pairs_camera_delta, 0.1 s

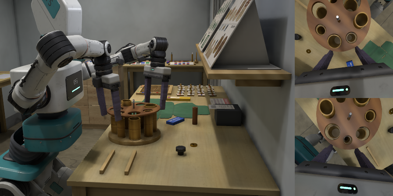R -143 66 1225, 11 95 29, 63 16 -76, 93. L 31 29 1358, -7 98 16, -62 -17 77, 93. Base. Camera 458, -2 -97 -23

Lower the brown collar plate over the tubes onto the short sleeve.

R: position x=+5 y=+8 z=+6 rotation rx=+0.9 ry=+0.2 rz=-0.8 grip=-1 | L: position x=-4 y=+12 z=-2 rotation rx=-0.8 ry=-0.1 rz=+0.6 grip=-1
